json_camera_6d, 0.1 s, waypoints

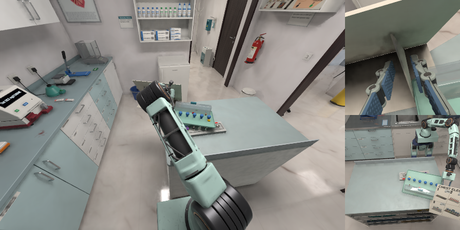R -13 -171 1007, 15 -5 99, 98 12 -15, 32. Base. Camera 1572, 0 -73 -68
{"arm": {"position": [-0.013, -0.171, 1.007], "rotation": [0.113, -0.991, -0.069, 0.982, 0.122, -0.147], "gripper": 0.032}, "base": [0.000, 0.000, 0.000]}

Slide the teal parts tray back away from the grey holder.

{"arm": {"position": [-0.010, -0.172, 1.028], "rotation": [0.112, -0.991, -0.070, 0.982, 0.121, -0.145], "gripper": 0.032}, "base": [0.000, 0.000, 0.000]}
